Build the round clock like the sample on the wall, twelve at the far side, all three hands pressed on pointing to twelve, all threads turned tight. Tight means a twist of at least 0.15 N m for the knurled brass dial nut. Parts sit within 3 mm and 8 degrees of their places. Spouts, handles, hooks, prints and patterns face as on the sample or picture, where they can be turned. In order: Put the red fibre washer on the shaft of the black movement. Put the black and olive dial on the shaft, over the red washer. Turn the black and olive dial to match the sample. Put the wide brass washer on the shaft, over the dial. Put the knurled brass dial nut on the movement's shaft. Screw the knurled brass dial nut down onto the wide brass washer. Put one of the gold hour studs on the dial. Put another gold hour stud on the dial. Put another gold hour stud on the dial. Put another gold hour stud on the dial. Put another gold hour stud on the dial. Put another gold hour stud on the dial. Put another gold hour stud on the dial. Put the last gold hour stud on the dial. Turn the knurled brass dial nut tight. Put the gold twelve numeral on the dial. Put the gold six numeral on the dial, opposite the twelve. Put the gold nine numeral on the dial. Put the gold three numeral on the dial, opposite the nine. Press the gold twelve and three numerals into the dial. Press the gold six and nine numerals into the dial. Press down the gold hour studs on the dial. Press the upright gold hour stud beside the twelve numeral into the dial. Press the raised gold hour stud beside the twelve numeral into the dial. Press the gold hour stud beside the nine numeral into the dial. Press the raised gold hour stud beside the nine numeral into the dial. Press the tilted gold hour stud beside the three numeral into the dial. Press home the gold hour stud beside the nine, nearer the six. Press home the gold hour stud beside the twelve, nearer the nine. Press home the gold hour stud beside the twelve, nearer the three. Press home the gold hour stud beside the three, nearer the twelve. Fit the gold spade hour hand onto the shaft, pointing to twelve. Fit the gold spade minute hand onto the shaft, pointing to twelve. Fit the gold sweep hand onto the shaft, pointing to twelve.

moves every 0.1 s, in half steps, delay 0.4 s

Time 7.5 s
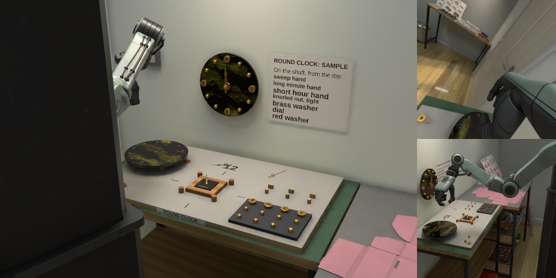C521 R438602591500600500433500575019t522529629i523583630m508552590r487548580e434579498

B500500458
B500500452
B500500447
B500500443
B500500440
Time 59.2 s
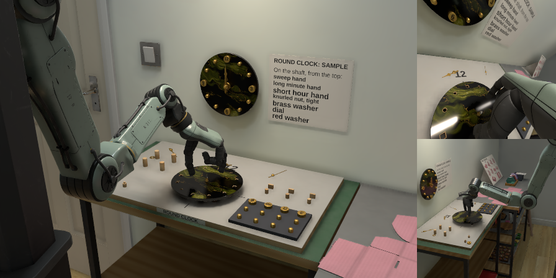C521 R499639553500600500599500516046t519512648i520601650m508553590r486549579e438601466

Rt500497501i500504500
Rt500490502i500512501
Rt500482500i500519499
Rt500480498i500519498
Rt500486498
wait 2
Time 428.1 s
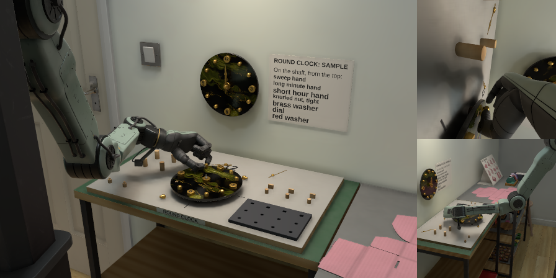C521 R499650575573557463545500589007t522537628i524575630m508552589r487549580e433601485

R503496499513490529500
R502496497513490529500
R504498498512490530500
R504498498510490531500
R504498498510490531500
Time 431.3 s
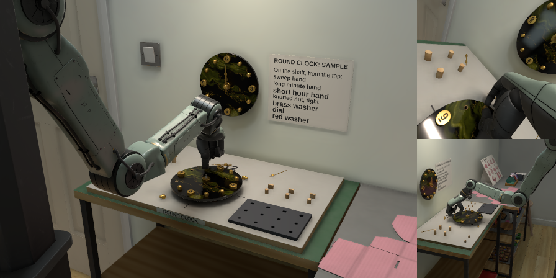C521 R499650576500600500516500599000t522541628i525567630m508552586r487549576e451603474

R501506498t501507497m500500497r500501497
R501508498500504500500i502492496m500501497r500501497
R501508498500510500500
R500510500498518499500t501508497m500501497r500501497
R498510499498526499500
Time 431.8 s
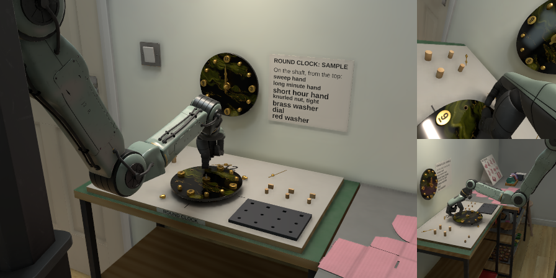C521 R499650576500600501516499599000t522542629i524567631m508552580r487550572e451603474

R497510498500530500500
R498510496500532500500
R498512496498532499500
R498512496498532499500
R500512496500532500500
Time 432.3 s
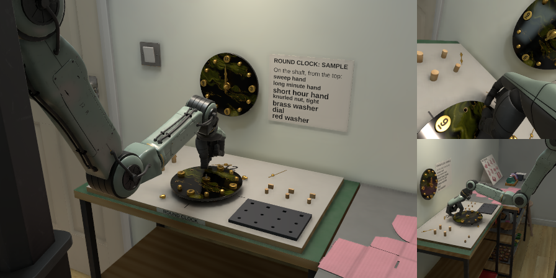C521 R499650576500600501534499594000t521542628i526567631m508554576r486551568e449604473

R500512496500532500500
R500512496498532499500
R501512498497532501500
R500514500497532501500
R498514499498532499500
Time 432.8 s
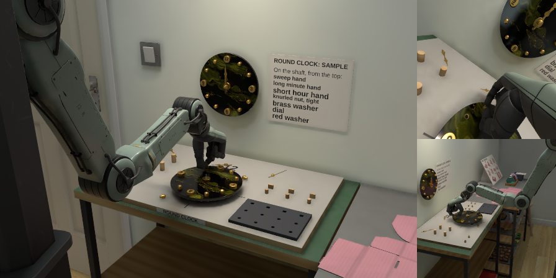C521 R499650575500600501560499580000t521542628i526567631m508554576r486551568e445605472

R497514501498528499500
R496514500498522499500
hold
R497514498497496501500
R498514496499482502500
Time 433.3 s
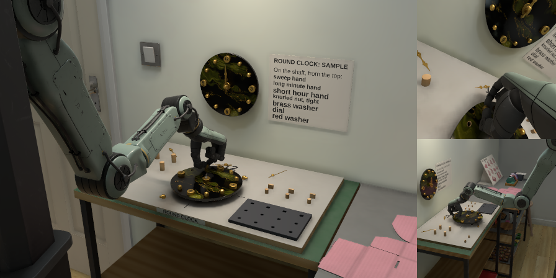C521 R499650575500600501581499559000t521542628i526567631m508554576r486551568e443605475

R499514497499474502500t503508497
R499514497498470499500
R501514498498468499500
R500514500499466502500
R500514500499466502500
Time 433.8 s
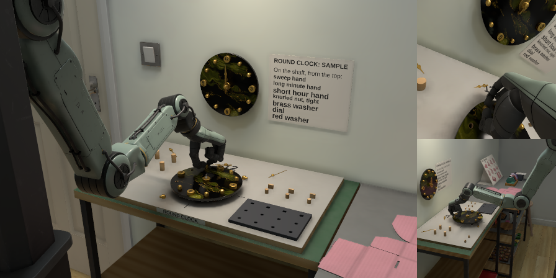C521 R499651575500600501578499562000t521542628i526567631m508554576r486551568e443605474

R499514502498468499500
R498514503498468499500
R496512502499468502500
R497512501499466502500
R497512501500466500500
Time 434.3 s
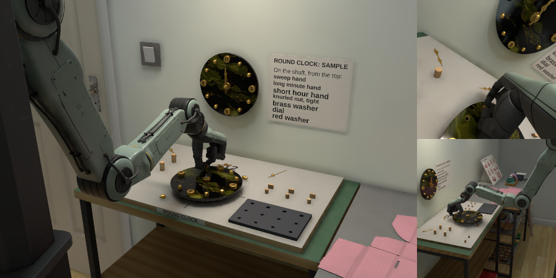C521 R499651575500600501556499583000t523542628i525567631m508554576r486551568e446605472

R497512498500468500500
R497512498500468500500
R498512499499466502500
R501512498497470501500
R501512498498478499500
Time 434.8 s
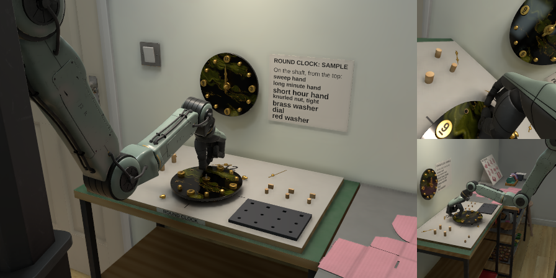C521 R499651576500600501526499597000t523542628i525567631m508554576r486551568e449604473

R498512499500486500500
hold
hold
R500506500497498501500t500506498i500494498
R500502500t500502499i500498499
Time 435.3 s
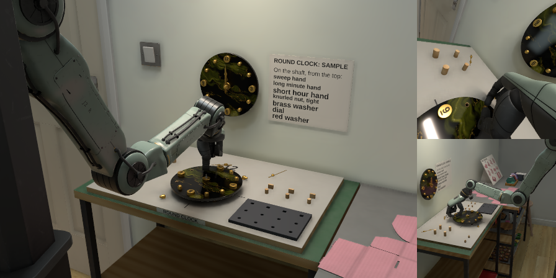C521 R499651576501600501504499600000t524541628i525567631m508554576r486551568e453602475

R500498500t500499500i500501500
R501494498
R500490500t500499500i500501500
R502484501t500498500i500503500m500500501r500500501
R502480501t500496500i500506500m500499504r500499503
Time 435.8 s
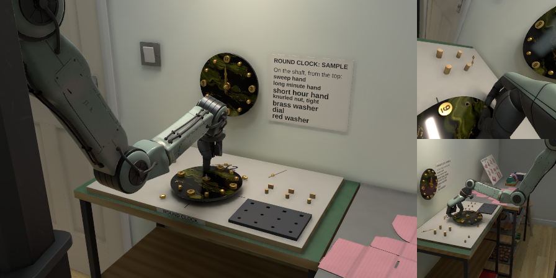C521 R499651576500600500502500600000t524541629i525567631m508554576r486551568e454602476

R497482498t499493501i499508500m500500507r500499506
R484490484501498498500t499495500m500500507r500499506
R469496466500496496500t499498500m500500507r500499507
R451498446500496493500i499501500m500499506r500499506
R438498431501494491500r500499504
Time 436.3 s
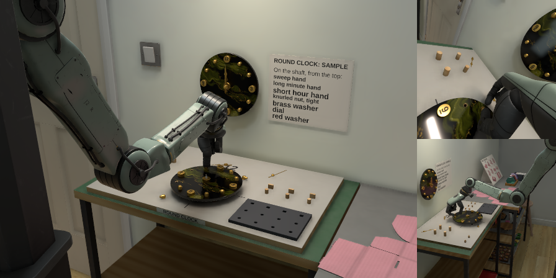C521 R499647576500600500502500600007t523537629i525574631m508553580r487550571e454602476

R432500423500492488500t500501500
R430500422499492490500m500500501
R430500422499492490500r500500501
R433502424499492490500
R440508432500494493500
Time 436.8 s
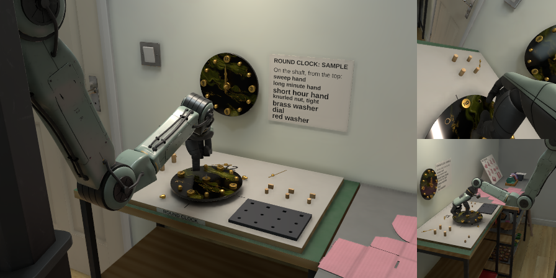C521 R488646563506600501498499600010t522535629i524577631m508552589r487549579e441609460

R451514446499494495500
R470520468498496496500
R488522488499498497500
R500516500
hold
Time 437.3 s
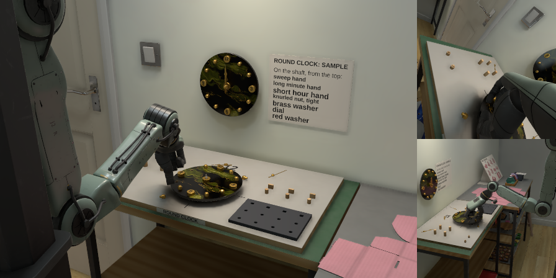C521 R470647543516599502492499600010t522536629i523577631m508552589r487549580e427613438

R500500500
hold
hold
R500512500
R502524501500502500500
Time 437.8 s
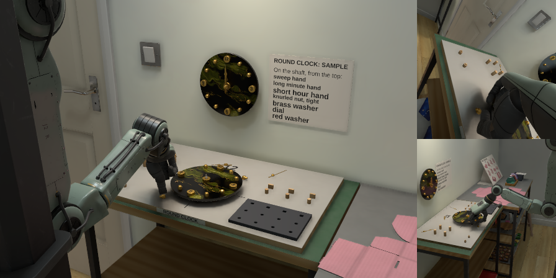C521 R468650540517598502490500599010t522536629i523577631m508552589r487549580e426613436

R501528498
R500526500
R500520500
R500514500
R500508500
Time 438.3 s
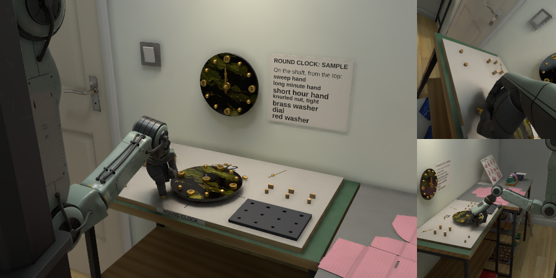C521 R468654540517598502491500600010t522536629i523577631m508552589r487549580e425613435

hold
hold
hold
Rt500503500i501496500
Rt500504500i501495500
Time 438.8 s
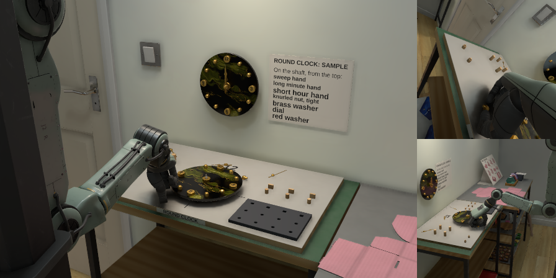C521 R468658540517598502491500600010t522536629i523577631m508552589r487549580e425613434

Rt500504500i501495500
Ri500495500
Ri500495500
Rt500501500i500495500
Rt500503500i501495500
Rt500499500i500499500
Rt500502498i500498498m500500499r500500499
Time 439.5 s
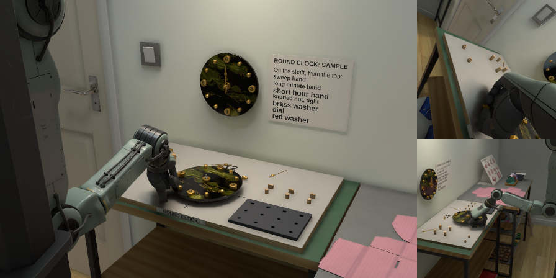C521 R468658540517598502491500600002t523540629i524569631m508552589r487549580e425613434

Rt500504497i500496497m500500496r500500496
hold
Rt501505499i501496498m500500496r500500496
R500498500m500500496r500500497
R500496500m500500496r500500497
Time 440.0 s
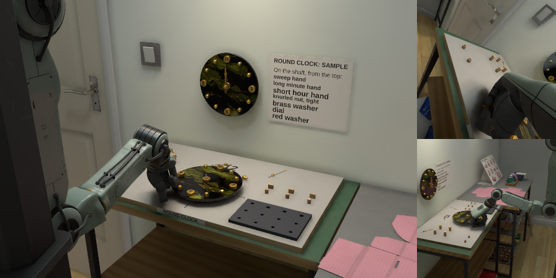C521 R468658540517598502491500600000t522540628i525567631m508552589r487549579e425613434

R496494502500498500500t500504498m500500496r500500497
R490494506500494500500m500500496r500501497
R481494509500488500500
R469496514500482500500m500500497r500501497
R461498519500480500500
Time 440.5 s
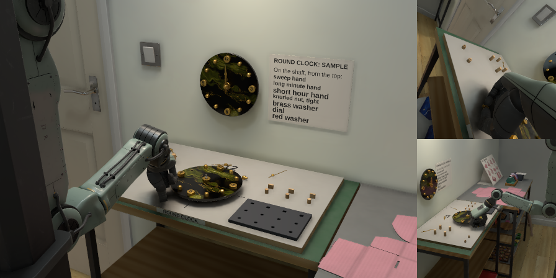C521 R468657540517598502490500600000t523541629i525567631m508552581r487549573e425613434

R461502519500480500500m500501498r500501497
R465504516501482503500
R475506511501486503500
R487504506500490500500
R494504503
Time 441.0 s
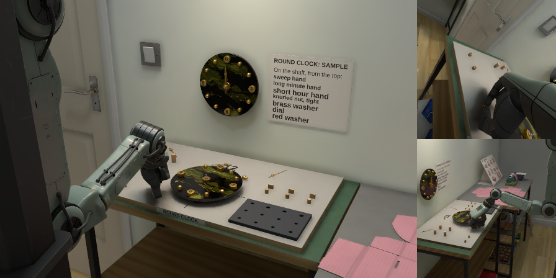C521 R460656544518598504477500597000t522541628i525567631m508552577r487550569e426613436

hold
hold
hold
Rt500502499i500498499
Rt500501500i500499500
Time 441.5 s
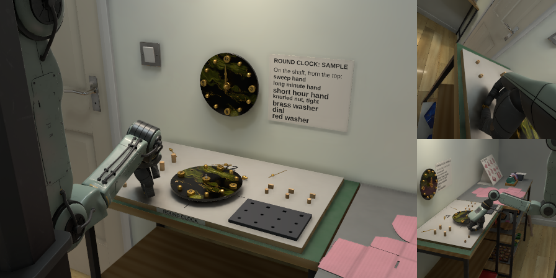C521 R455657546517598506468500595000t522541628i525567631m508553576r487551568e427613437

Rt500499500i500501500
hold
Rt500498500i500502500
Rt500498500i500502500
Rt500495500i499505500m500500501r500500501
Rt500496500i499507500m500499506r500498506
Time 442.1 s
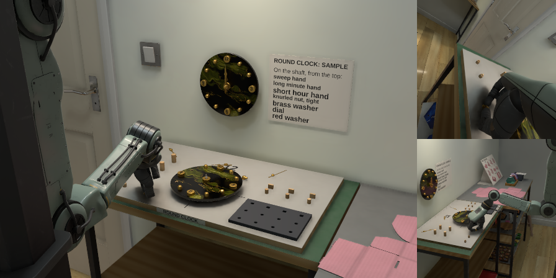C521 R455657546517598506468500595001t522540629i525568631m508553576r487551568e427613437

Rt500499500i499505500m500498509r500499506
Rm500499509r500499507
R502500501500500504500m500500507r500499506
R503500499496500511500r500499505
R503500499493500519500
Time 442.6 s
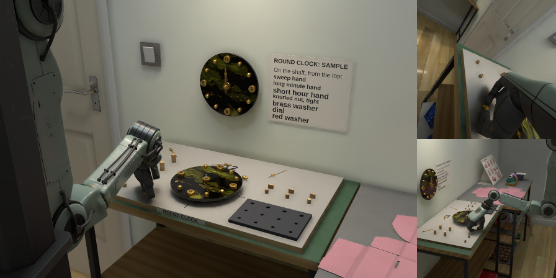C521 R455657546517598506468500595008t522536628i524575631m508552582r487549572e427613437

R503498502491500527500m500501501r500500502
R505498503489500531500
R503500502488500532500
R503500502488500532500
R503500502488500532500
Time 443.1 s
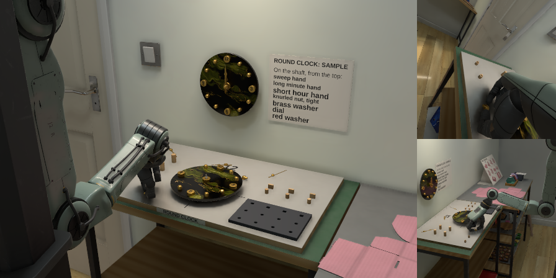C521 R455657546503600502468499595008t522537628i524575631m508552589r487548579e429613442

R504502500488500532500
R504504500489500531500
R503504502491502527500
R502504501492502521500
R500502500495500513500
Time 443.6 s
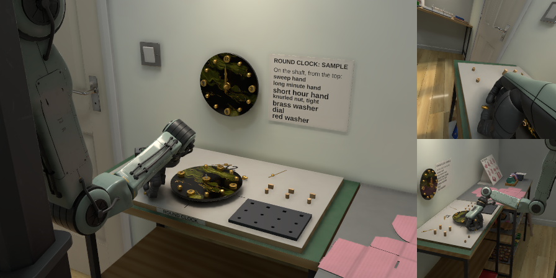C521 R455658546470595490468500595008t522537628i524575631m508553589r487548580e437611453

R500500500
hold
hold
Rt500501500i500498499
Rt500504500i501494499
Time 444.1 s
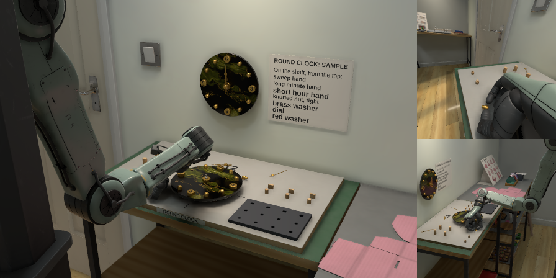C521 R455658546457589485468500595008t522537628i524575631m508553589r487548580e442610458

Ri501495500
Ri501495500
Rt500502500i500495500
Rt500502500i500495500
Rt500499500i499500500
Rt500501499i500499499r500500499
Rt501503498i501497498m500500496r500500496
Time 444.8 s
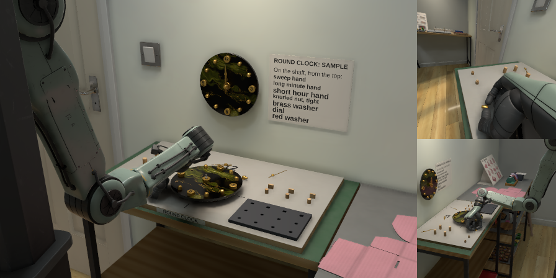C521 R455658546457589485468500595001t522541629i525569631m508553589r487548580e442610458

hold
Rt501504498i501496498m500500496r500500496
Rt500504499m500500496r500500497
Rt500503500i500497499m500500496r500500497
R500496500t500502500i500498499m500500496r500501497
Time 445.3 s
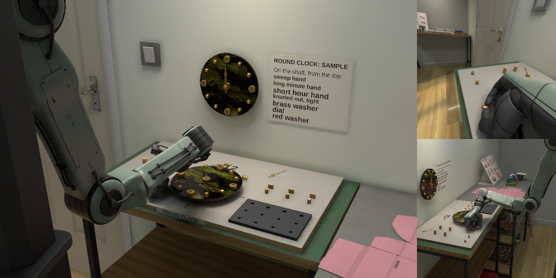C521 R455658546457589485468500595000t523541628i525567630m508553586r487548576e442610458

R500492500
R500490500m499500500
R500488500m500500501r500501501
hold
hold
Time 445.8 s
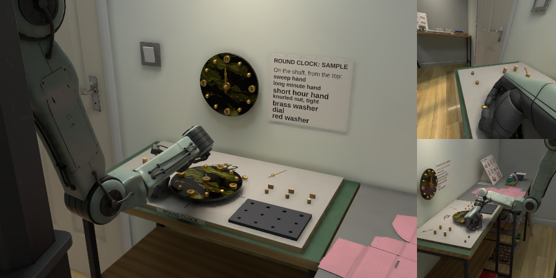C521 R455657546457589485468500595000t523542629i525567631m508553581r487549572e442610458

hold
R500478500
R502456501501500498500
R510454503502502492500
R516464505503504483500
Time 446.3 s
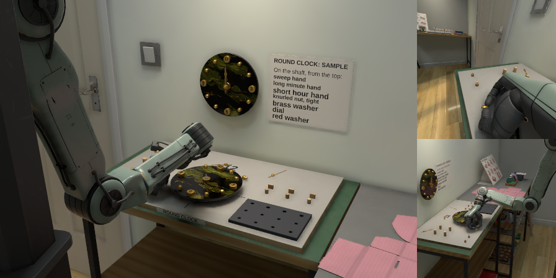C521 R455656546457589485468500595000t523542629i525567631m508553581r487550573e442610458

R516480505504504474500i501497499r500500499
R511492504503504467500t500503498i501496498m500500499r500500498
R509496505504506465500m500500498
R509496505505506464500t500502499i500498499
R510498503505506464500m499500500
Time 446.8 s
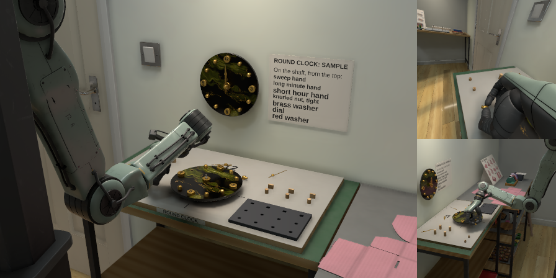C521 R458646547468594488470502596000t523542629i525567631m508553581r487550573e441610457

R510500503507506465500m500500502r500500501
R510500506507506465500
R509500505505506464500
R510500503505508464500
R510502503507508465500
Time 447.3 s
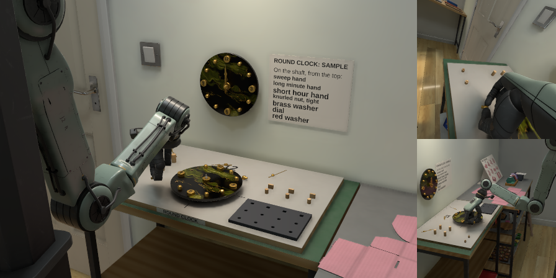C521 R462646548500600494478506597000t522541628i525567631m508553580r487550571e434612451

R510502503506506466500
R510502503504506465500i501497498
R510504506505506464500m500500499
R510504506505506464500t500503499m500500498r500500499
R510504503505506464500
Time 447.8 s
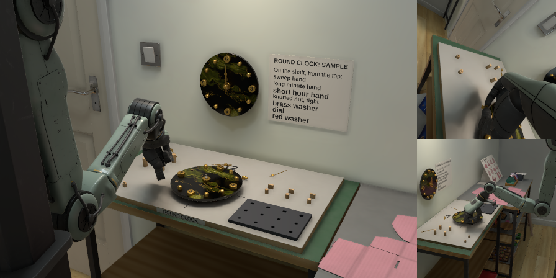C521 R466646549530595497486507599000t522541628i525567631m508553581r487550572e429612444

R510504503505506464500
R510504506507506465500i500496498m500500499r500501498
R512506507507506465500
R513506505505506464500i500497498r500500499
R511506504504506465500t500502500i501497499m500500501r500499501
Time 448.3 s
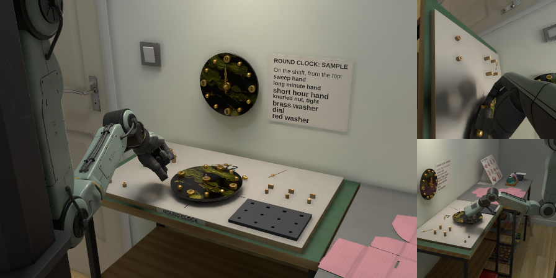C521 R471646551560580498494506600000t522541628i525567631m508553580r487550571e427613438

R513506505504504470500i501498499m500500502r500499502
R515506506504504474500
R511506504502502480500t500502499i500498499m500500502r500500502
R507508504503502488500
R503506502501500494500
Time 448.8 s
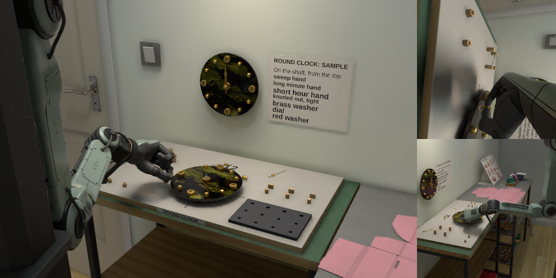C521 R475646552582557498502502600000t522541629i525567631m508553579r487550570e427613438

hold
hold
hold
hold
R500502500
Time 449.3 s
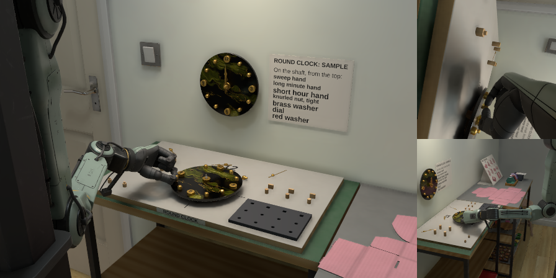C521 R477648553589545497503500600000t522541629i525567631m508553582r487550572e427613439

R500504500
R500506500
hold
R500502500
R500502500
R500502500
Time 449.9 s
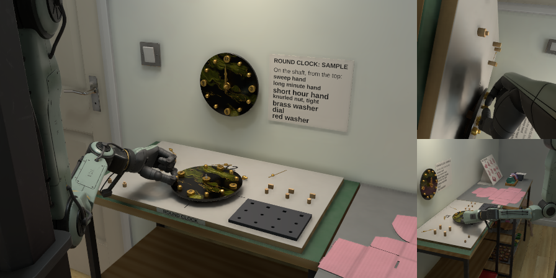C521 R477649553589545497503500600000t522541629i525567631m508553582r487550572e427613439

hold
hold
R498502499
R501502498
hold
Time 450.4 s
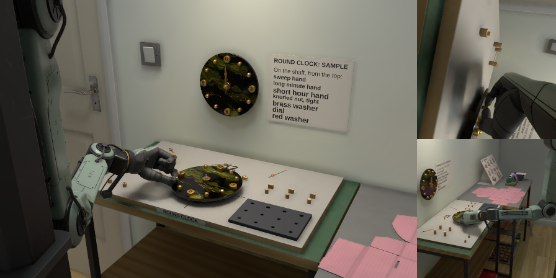C521 R477649553589545497503500600000t522541629i525567631m508553582r487550572e427613439

R500502500
hold
R500502500
hold
hold
Rt500501500i500499499
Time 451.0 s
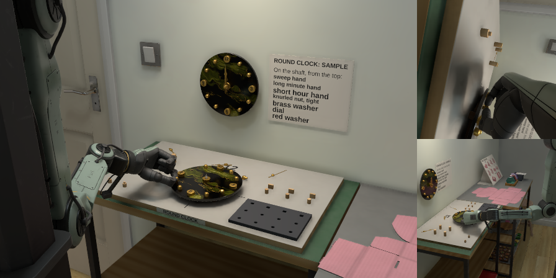C521 R477649553589545497503500600000t522541629i525567631m508553582r487550572e427613439

Rt500499500i500499500
R501500498i500501500
hold
Rt500499500i500502500
Rt500498500i500502500
Rt500495500i499506500
Rt500496500i499506500m500500504r500499503
Rt500499500m500500506r500499505
